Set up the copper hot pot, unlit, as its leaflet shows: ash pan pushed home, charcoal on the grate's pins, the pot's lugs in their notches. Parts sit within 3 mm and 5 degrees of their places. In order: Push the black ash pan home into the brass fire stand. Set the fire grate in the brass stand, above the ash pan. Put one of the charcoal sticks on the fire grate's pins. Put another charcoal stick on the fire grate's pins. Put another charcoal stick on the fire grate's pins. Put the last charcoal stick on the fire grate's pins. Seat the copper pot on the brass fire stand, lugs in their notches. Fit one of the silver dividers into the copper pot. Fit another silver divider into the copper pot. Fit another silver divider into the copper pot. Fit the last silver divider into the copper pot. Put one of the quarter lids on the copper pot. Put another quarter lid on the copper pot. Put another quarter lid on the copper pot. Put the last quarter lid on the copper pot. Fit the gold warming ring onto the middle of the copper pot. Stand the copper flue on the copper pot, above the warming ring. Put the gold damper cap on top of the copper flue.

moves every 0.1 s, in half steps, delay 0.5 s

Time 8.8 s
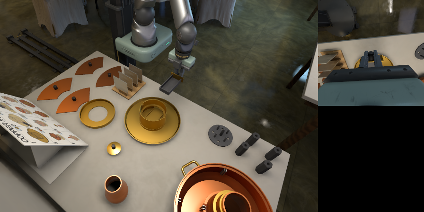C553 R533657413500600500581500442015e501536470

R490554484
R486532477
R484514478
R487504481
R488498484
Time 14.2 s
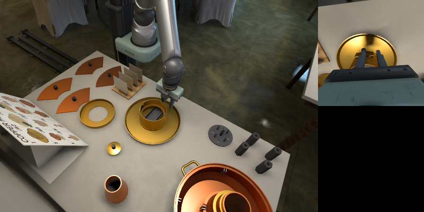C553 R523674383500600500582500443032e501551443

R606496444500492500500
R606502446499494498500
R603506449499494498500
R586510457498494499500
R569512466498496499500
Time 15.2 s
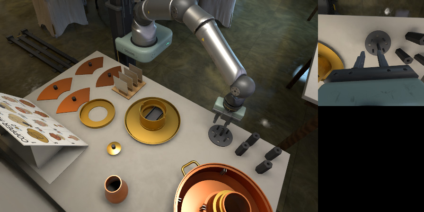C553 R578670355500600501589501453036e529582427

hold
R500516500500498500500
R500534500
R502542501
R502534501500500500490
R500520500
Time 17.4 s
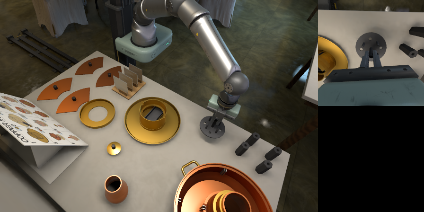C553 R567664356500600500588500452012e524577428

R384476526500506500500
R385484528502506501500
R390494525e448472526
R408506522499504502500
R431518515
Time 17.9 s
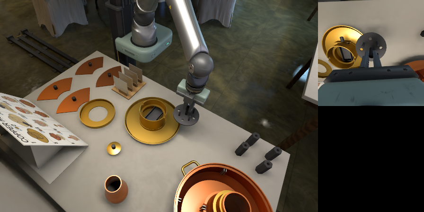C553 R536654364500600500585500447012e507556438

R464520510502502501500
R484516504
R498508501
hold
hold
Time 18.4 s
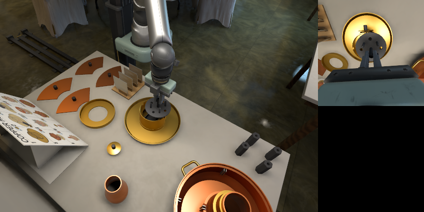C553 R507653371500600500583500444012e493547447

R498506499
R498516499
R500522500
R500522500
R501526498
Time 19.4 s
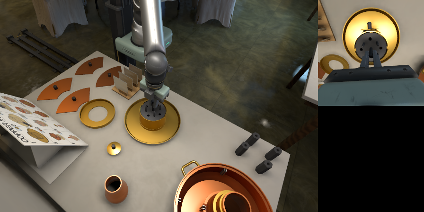C553 R504662372500600500582500443012e492549444

R500498500
hold
R500500500500502500514
hold
hold
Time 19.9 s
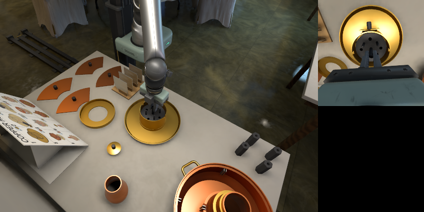C553 R504667372500600501582500443012e492552441

hold
R499496502
R499480502
R502462499498498499500
R512460495498494501500
R524466489495490503500
R552476478493484504500
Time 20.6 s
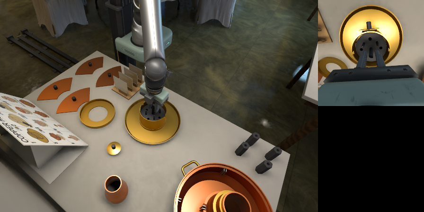C553 R504667372500600501582500443026e492552441

R581484468489476507500
R597494460485472508500
R603498456483470507529e543522484
R605502456484470506500
R605504456482470505500
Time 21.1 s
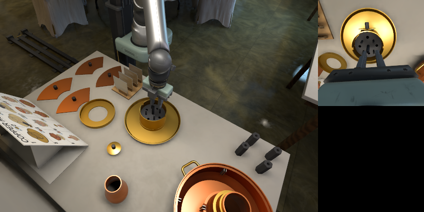C553 R510657369498600496586500449026e495549445

R607504457480468502500
R607506457480468502500
R607510455480468502500
R609510457481468501500
R609512457482470499500
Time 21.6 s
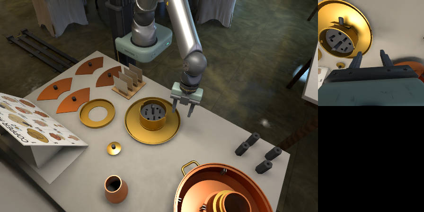C553 R536657358495598482596500473055e505554441

R609514456482470497500
R609518456484472497500
R606520459484474497500
R592520465487478496500
R571518471490484497500
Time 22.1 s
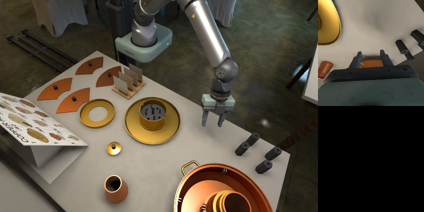C553 R566659346501593464600500504055e520564436

R546514480492490498500
R526510491
R508504494
hold
hold
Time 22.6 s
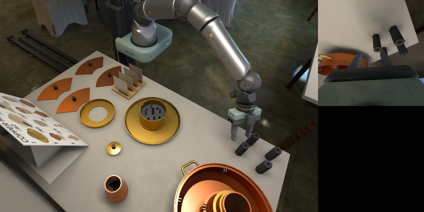C553 R594664335513588454596500527055e533581430

hold
R501516496500496500500
R502532492500494500500
R503538490
R504530493500498500489
R504518495
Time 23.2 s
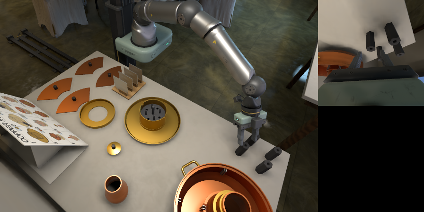C553 R599666333515587452595500530055e536588428

R501508498500500500460
R500502500500500500460
R500502500500500500490
R500502500500500500490
R498498499500500500490
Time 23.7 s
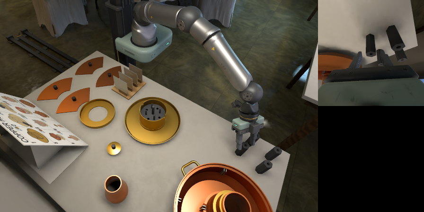C553 R600673331516587453594500533053e537593426

R496484501e487488496
R486466504500498500500e477468499
R458454515500494500500
R428452524500490500500
R403450531500488500500
R391452536502488501500
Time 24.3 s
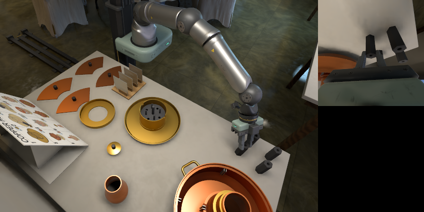C553 R599673331516587453594500533029e536593426

R388454539502486501500
R386458539502486501500
R384462538502486501500
R384462538502486501500
R384464540500486500500
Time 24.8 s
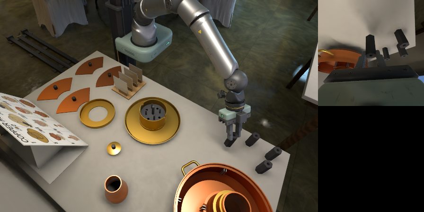C553 R582661337520586454592501540029e523574429

R384466538500486500500
R382470538502486501500e391472543
R382472540502486501500
R382476538502488501500
R389480536500488500500
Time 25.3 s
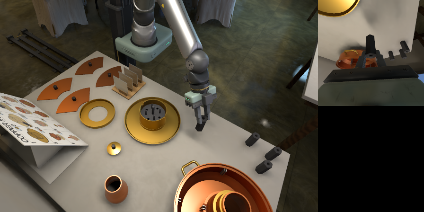C553 R550649348526586457585501552029e496554438

R412490528501492498500
R438500519501494498500
R468524509
R489544503
R501540498
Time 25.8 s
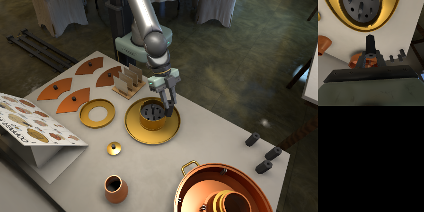C553 R517642359530587460578502562029e469545452

R500526500
R499514502
R500504500
hold
hold
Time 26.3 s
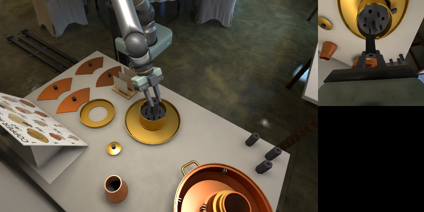C553 R506648363532586461576501565029e458547455

R501506498502502501500
R503516497
R502522499502500501500
R500524500
R500526500
R500528500
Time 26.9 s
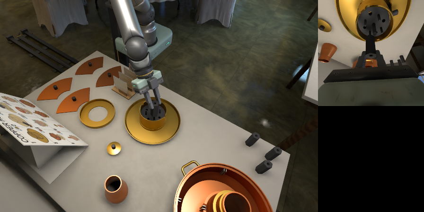C553 R506650363532586461576501565029e458548454

R499524502
R499520502
hold
hold
hold
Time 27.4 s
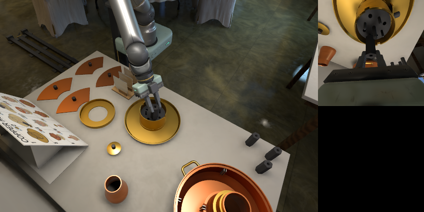C553 R506656363532587462576500565029e459550451

R500502500500500500510
hold
hold
hold
R499488502
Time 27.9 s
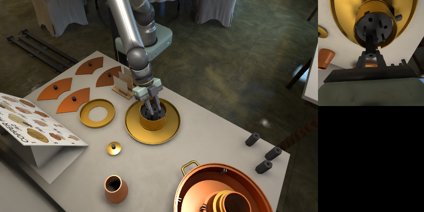C553 R506660363532587462576500565029e458551448

R496470505
R498462506
R509466498497502497500
R536476486495504494500
R567484470492504493500
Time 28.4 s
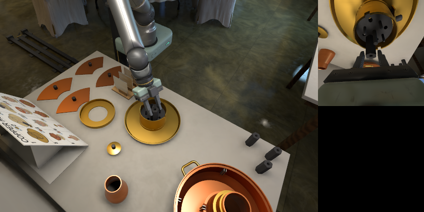C553 R506660363532587462576500565039e458551448

R596492458490504493500
R606500452488506492500
R611502450486506490515
R613504450486506490500
R613508450486508490500
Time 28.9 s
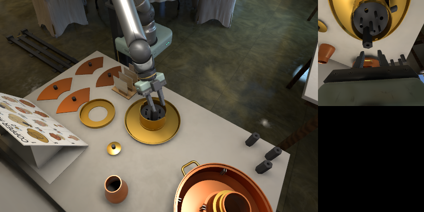C553 R511652361533585459578500563039e460548452

R613510450486508492500
R609512449486508492500
R611512450484506491500
R611512450484506491500
R611514452486508492500
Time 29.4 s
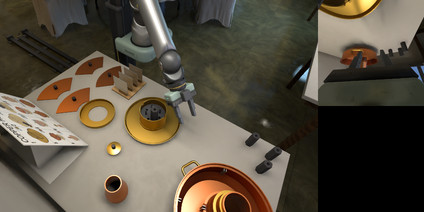C553 R542652348538577448581500559054e480551441

R611518452486508492500
R611518452486506492500
R607520449486506492500
R607524449486508492500
R599526456489506495500
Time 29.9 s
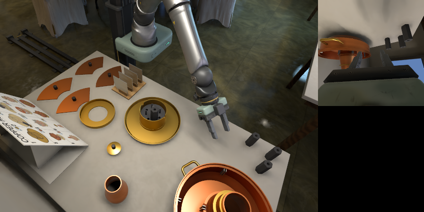C553 R573655334540566436584500554054e509561434

R581524466490504497500
R554516474493504496500
R534514485
R513508491498500499500
R506504495
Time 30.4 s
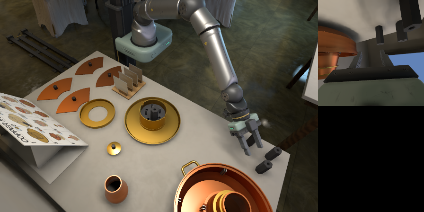C553 R603661320541554427588500548054e537583432

hold
hold
hold
R504516493498498499500
R508532486498494499500
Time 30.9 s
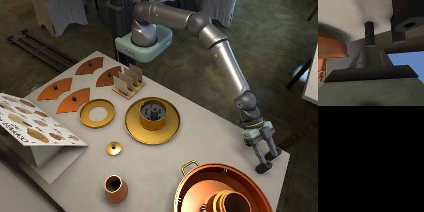C553 R615665316541551424588500547054e548600432

R509538484500494500500
R507530485500498500490
R507520492500498500500
R503510497500498500460
R501500498498500499460
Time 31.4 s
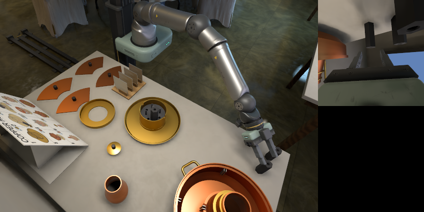C553 R615667314542550424588500548054e548602431

R500502500500500500490
R500502500500500500490
R498500499500500500490
R497486503
R488470505500502500500
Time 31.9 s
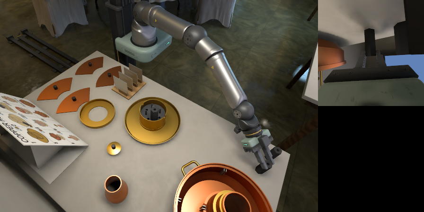C553 R617673312544550425586500550029e546612427

R464456516500504500500
R437454529500506500500
R415450539500508500500
R403452546502508501500
R394452548502508501500
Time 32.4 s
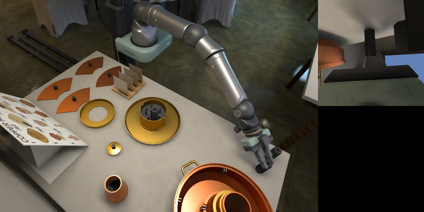C553 R616671312543550425586501550029e546610428

R392454547502510501500
R396456548500510500500
R394458548500510500500
R389460548500508500500
R391462549500508500500
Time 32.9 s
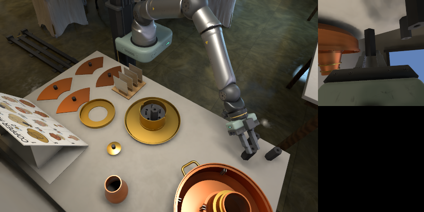C553 R595658322539550422589500545029e540582434

R391464549502510501500
R391464549502510501500
R389466548500510500500
R388470548500510500500
R389472548500510500500
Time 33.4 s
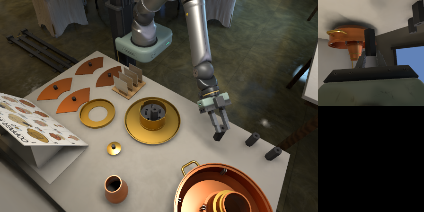C553 R566646336532549419593500537029e525558445

R387474550500510500500
R387480550500510500500
R387486550500508500500
R391498549500508500500
R401512545502508501500
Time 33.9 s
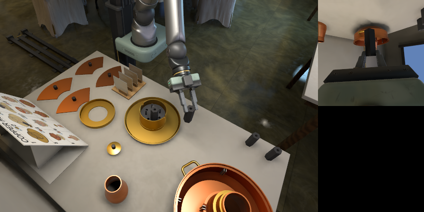C553 R535637350525550417596500529029e509543458

R428530531502508501500
R457544518
R481554509
R493554502499502502500
R498542499
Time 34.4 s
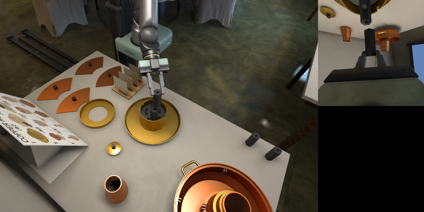C553 R505633365518550415598500521029e494535471

R500526500500500500500e514514473
R500512500
hold
hold
R502508501
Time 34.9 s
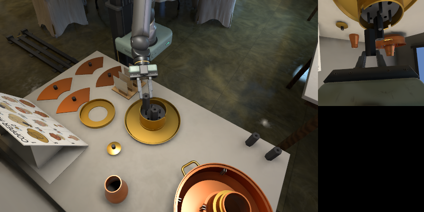C553 R496646368515550415598501517029e493537464

R501516502501498502500
R501522502
R500524500
R500528500
R500528500
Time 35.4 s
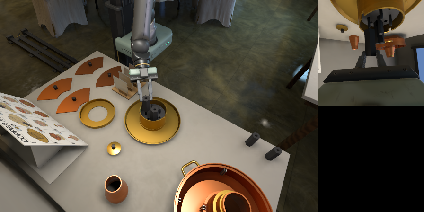C553 R496649368515550415598500517029e495539460

R499526502
R499520502
R499510502
hold
hold
